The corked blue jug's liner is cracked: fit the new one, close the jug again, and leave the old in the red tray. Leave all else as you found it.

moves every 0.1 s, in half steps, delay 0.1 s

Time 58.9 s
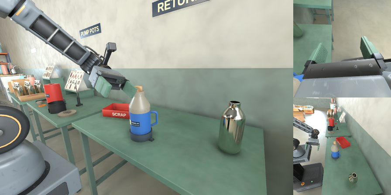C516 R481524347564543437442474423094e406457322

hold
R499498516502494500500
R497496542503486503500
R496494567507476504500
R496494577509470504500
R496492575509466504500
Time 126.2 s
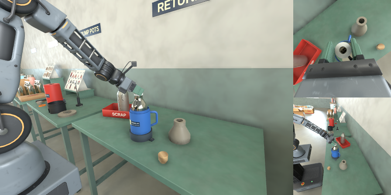C516 R491539416576558530537500407046e418460342

hold
hold
R498492500500500502526
R493472496
R491454492499502504500
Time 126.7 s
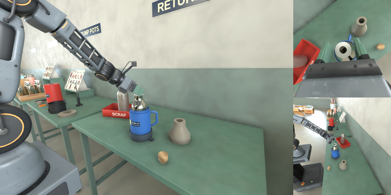C516 R490538416575559530537500407069e417460340

R504448489496502509500
R530456486494502517500
R561476482493504525500
R579494482492506529500
R585514483491506533500
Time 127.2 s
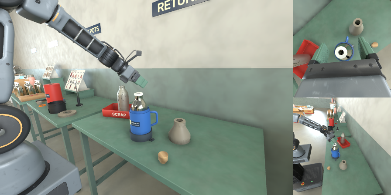C516 R498528413567570525534502406082e419459338

R583526485491506535500
R578534488491506535500
R574540489489506534500
R568544488489506532500
R566550489491506533500
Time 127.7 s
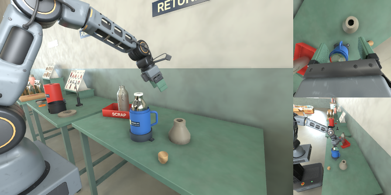C516 R520536409543589514527502404082e439469349

R563556491491508533500
R559564490491508533500
R555574491491506533500
R547580491491506531500
R534582495492506527500
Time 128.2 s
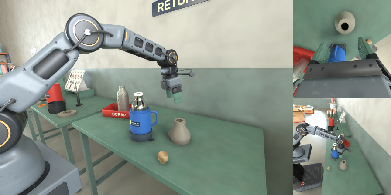C516 R535553406514599505520502402082e461491358

R521570496494504519500
R509548498496502511500
R502526498499502506500
R500512500500502502500
R502506500
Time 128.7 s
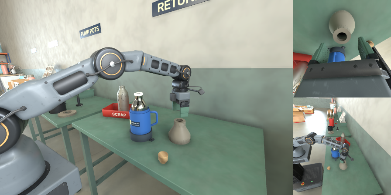C516 R539567405500600500517500401082e468504360

hold
hold
hold
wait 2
R500524500500500500495
R500548500
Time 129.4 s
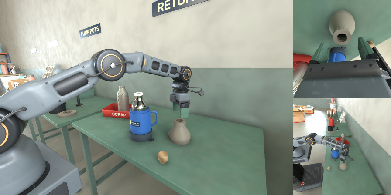C516 R539568405500600500517500401082e468505361

R500558502
R500548502
R500536500
R500526500500500500490
R500514500
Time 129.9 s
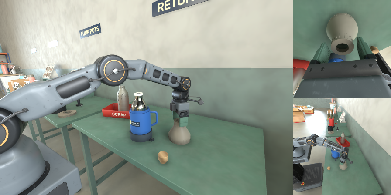C516 R539580405500600500517500401072e470509362

hold
hold
R500498498500500500460
R500500498500500500460
R500500500500500500460
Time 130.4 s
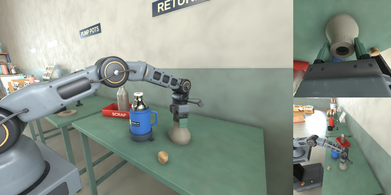C516 R539581405500600500517500401057e470509362

R500500500500500500490
R500500500500500500490
R500500500500500500490
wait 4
R500486500
R500470500
R500446500500498500500
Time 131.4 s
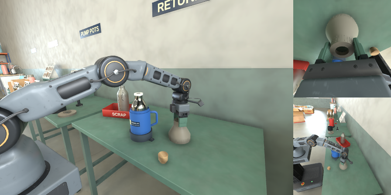C516 R539579405500600500517500401057e469508361

R498426500500496500500
R496406501500494500500
R491396502500492500500
R487392503500492500500
R483392503500492500500
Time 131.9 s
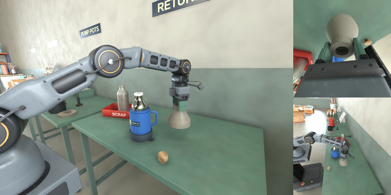C516 R538554405500600500523500403057e466499360

R479392504500490502500
R472394506500490502500
R463398509500490500500
R453400509500490500500
R445406509500490500500
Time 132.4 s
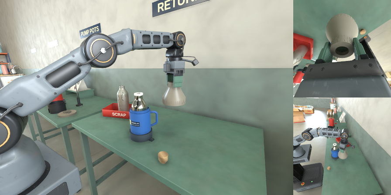C516 R529526407500600500531500405057e460491359

R436414511500490500500
R423428514500490500500
R413440516500490502500
R402460518500490502500
R398482519500492500500
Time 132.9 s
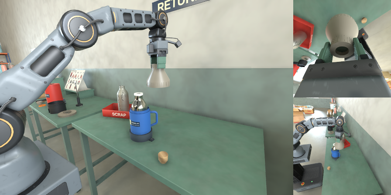C516 R508509411500600500540500408057e445476356

R400508520500492500500
R413530516500492500500
R440550512
R470562506
R491570502
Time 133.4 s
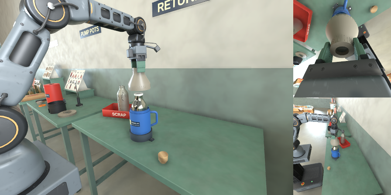C516 R489518415500600500545500410057e432467352

R498574500
R500572500500498500500
R500568500
R500550500
R500530500
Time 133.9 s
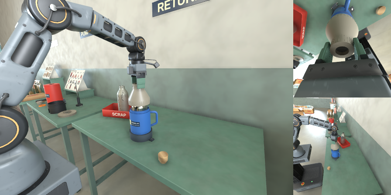C516 R488536415500600500545500411057e433468353

R500516500
R500508500
hold
R500500500
hold
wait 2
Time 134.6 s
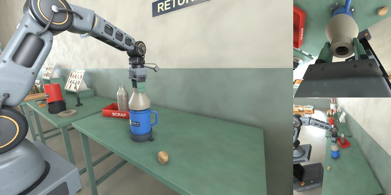C516 R488538415500600500545500411057e434468353

R502504498
R502510500
R500514500
R500514500
R500512500
R500510500
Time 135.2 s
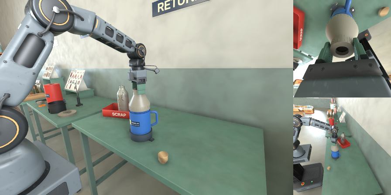C516 R489541415500600500545500411057e434469354

R500506500
hold
hold
R500502500500516500500
R500502500500534500500
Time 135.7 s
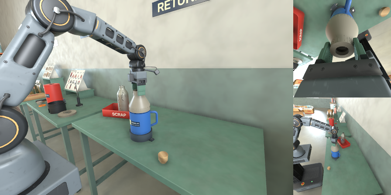C516 R489542415500600500542500409057e434469354

R500502500500556500500
R500502500500574500500
R500502500500592500500
R500502500500604500500
R500502500500610500500
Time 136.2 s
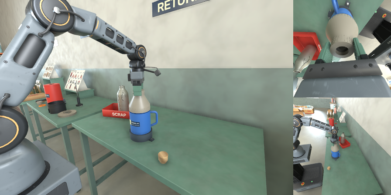C516 R489542415500600500471500404057e435469354

R500502500498610500500
R500502500498610500500
R500502500498610500500
R500502500498610500500
R500502500498610500500
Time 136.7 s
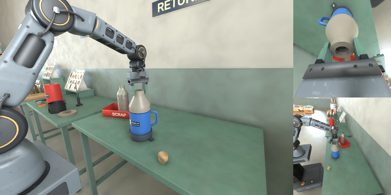C516 R489542415500600501403500474057e434469354

R500502500498610500500
R500502500498610500500
R500502500498610500500
R500502500498610502500
R500502500498610502500
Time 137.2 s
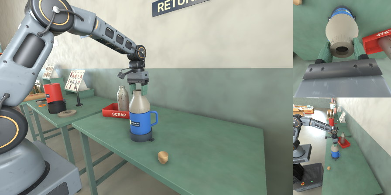C516 R489542415500600501427500568057e434469354

R500502500498612502500
R500502500498612502500
R500502500498610502500
R500502500498610502500
R500502500498610502500
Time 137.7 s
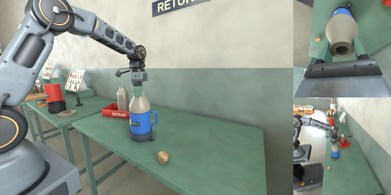C516 R489542415501600501519499598057e434469354

R500502500498610502500
R500502500498610502500
R500502500498610502500
R500502500498610502500
R500502500500612502500
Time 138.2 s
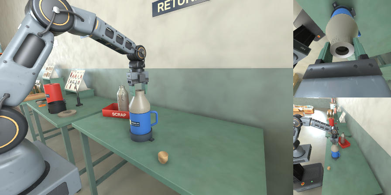C516 R489543415501600500593499536057e434469354

R500502500500608502500
R500502500500594502500
R500502500500572502511
R500502500500542502500
hold
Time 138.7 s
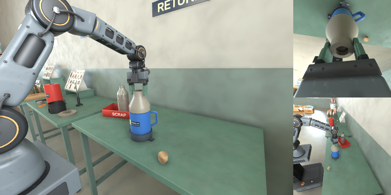C516 R489543415500600500593500463063e434469354

hold
R500500500500492500500
R500500500500454500500
R500500500500414500500
R500500500500394500500
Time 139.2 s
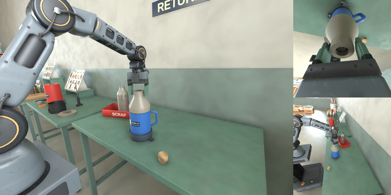C516 R489543415500600500600500493068e435469354

R500500500500390502500
R500500500500388502500
R500500500502388500500
R500500500502388500500
R500498500500390500500
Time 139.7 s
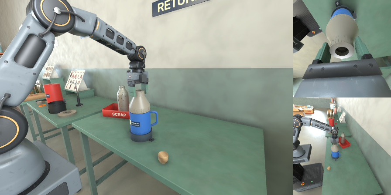C516 R489543415500600500558500582068e435469354

R500500500500390500500
R500500500500388500500
R500500500500388502500
R500500500500390502500
R500500500500390500500
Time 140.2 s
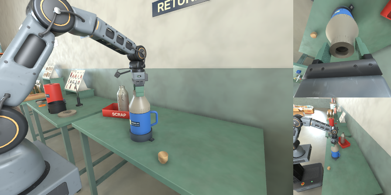C516 R489543415500600500461500592068e435469354

R500500500500390500500
R500500500500388500500
R500500500500388502500
R500500500500390502500
R500500500502390500500
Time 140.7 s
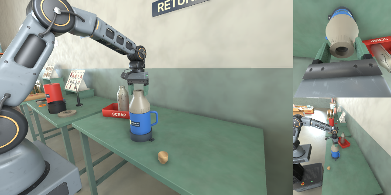C516 R489543415500600500401500515068e435469354

R500500500502390500500
R500500498500392500500
R500500500500406500500
R500500500500426500500
R500500500500458500500
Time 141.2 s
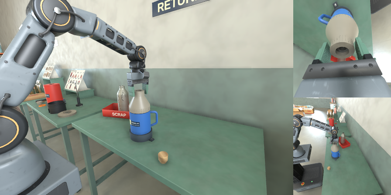C516 R489543415500600500426500433068e435469354

hold
hold
R500498500500500500460
R500498500500500500460
R500500500500500500460
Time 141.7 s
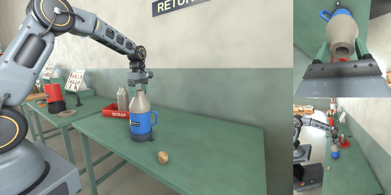C516 R489543415500600500431500428068e435469354

hold
R500500500500500500460
R500500500500500500460
R500500500500500500490
R500500500500500500490
R500500500500500500490
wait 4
R500500500500528500500
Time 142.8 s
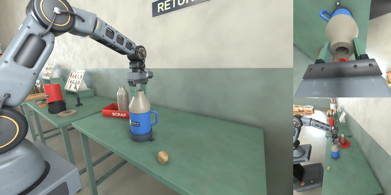C516 R489543415500600500431500428057e435469354

R500502500500558500500
R500502500500584500500
R500502500500598500500
R500502500500604500500
R500502500500604500500
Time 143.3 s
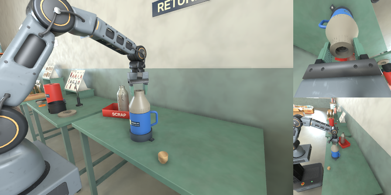C516 R489543415500600500401500485057e435469354

R500502500498606500500
R500502500498606500500
R500502500498606500500
R500502500498604500500
R500502500498604500500
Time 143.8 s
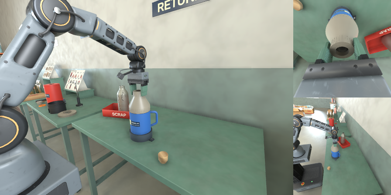C516 R489543415500600501432499573057e435469354

R500502500498606500500
R500502500498606500500
R500502500498606500500
R500502500498606500500
R500502500498606500500
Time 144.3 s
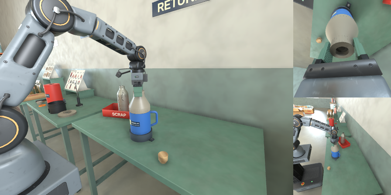C516 R489543415500600501522499597057e435469354

R500502500498604502500
R500502500498602502500
R500502500498586502500
R500502500498568502500
R500502500498548502500
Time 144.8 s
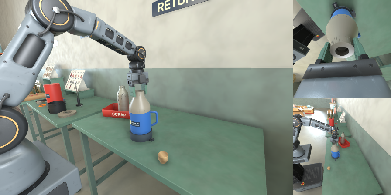C516 R489543415501600501589499546057e434469354

R500502500498534502500
R500502500498530502500
R500502500498528502500
R500502500498528502500
R500502500498528502500
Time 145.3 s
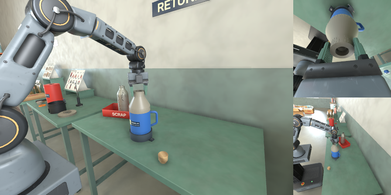C516 R489543415501600501599499517057e434469354

R500502500500522502500
R500502500500514502500
R500502500500510502500
R500502500500510502500
R500502500500512502500
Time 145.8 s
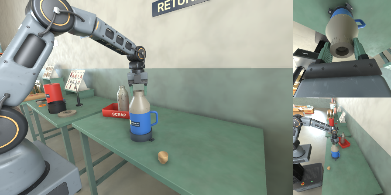C516 R489543415501600500600499502057e434469354

R500502500500512502500
R500500500500500500500
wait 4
R500500500500500500511
hold
hold
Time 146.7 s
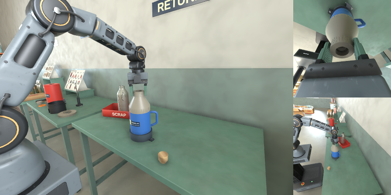C516 R489543415501600500600499502057e434469354

hold
hold
hold
R500490500500500500514
R500464500
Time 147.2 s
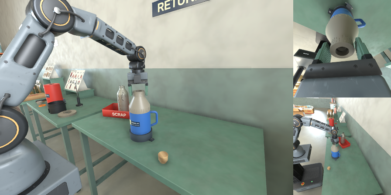C516 R489543415501600500600499502077e434469354

R499442496502500498500
R499432487509504498500
R496444472513510497500
R492474451515512495500
R491506435520514492500
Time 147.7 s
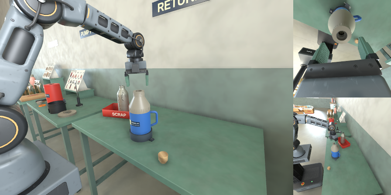C516 R488530409504600508600496496082e428463345

R497534426524518491500
R502550423526520491500
R507558430528522492500
R509560437528522492500
R512560441529520490500
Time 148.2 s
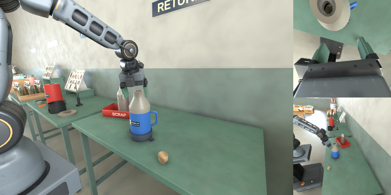C516 R488542391516594531597492476082e418458331

R516560444529520490500
R517558448528520492500
R518556453526520491500
R519550457524518491500
R518546461522516492500
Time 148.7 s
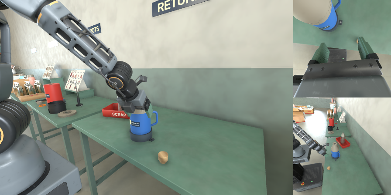C516 R493557377530582549590492457082e420458328

R522548462522516492500
R527552459522516490500
R533560452525518489500
R538566447525520489500
R542566448522520490500
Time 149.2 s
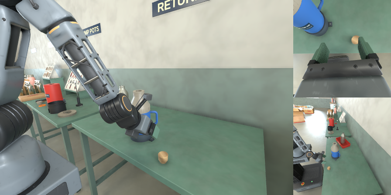C516 R500573364544568559582497442082e439464328

R536558455518516492500
R525540470511510494500
R515522485507504497500
R508510493
R505506495
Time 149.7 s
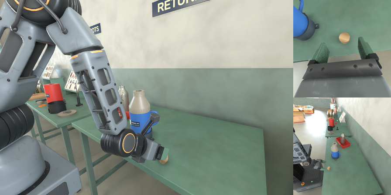C516 R506582357551560562577500436082e453472325

hold
hold
hold
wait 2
R510512512500502500476
R521524525
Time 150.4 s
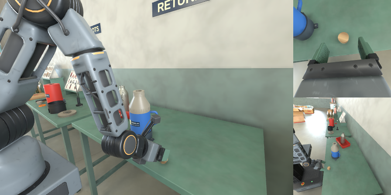C516 R507584358552559561576500435082e455473325

R530536533500500500500
R532540533
R527538528
R518530520500500500481
R511522515
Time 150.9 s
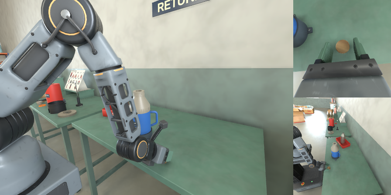C516 R514593365552560561576500435049e464482331

R508514510
R503508505
hold
R500500500
R500500500500500500460
R500500500500500500460
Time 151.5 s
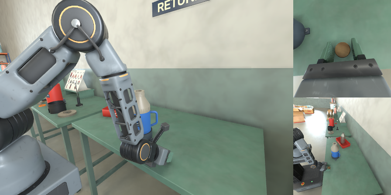C516 R515595367552560562576500435048e465484332

R500500500500500500460
R500500500500500500460
R500500500500500500490
R500500500500500500490
R500500500500500500490
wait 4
R500486500
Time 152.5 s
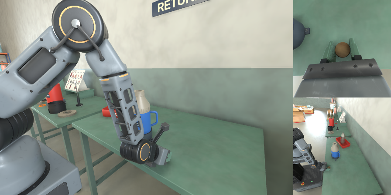C516 R515595367552560562576500435038e465484332

R500470500
R498448500500498500500
R498430502500494500500
R494412507500488500500
R492400510500486500500
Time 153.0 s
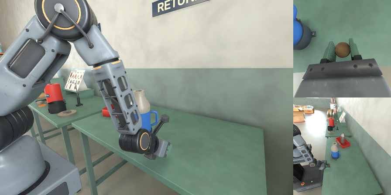C516 R514583367550559563578500438038e454473330

R486394516500484500500
R481394521500482500500
R478396528500482500500
R474400535500482500500
R467406542500480500500
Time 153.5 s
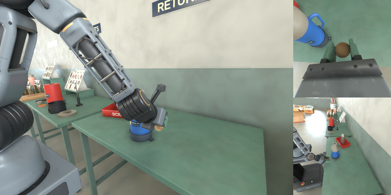C516 R510555372540560569587500450038e432461327

R461410549502480500500
R455418556502480500500
R450426563500482502500
R444436570500482502500
R442446573500484500500
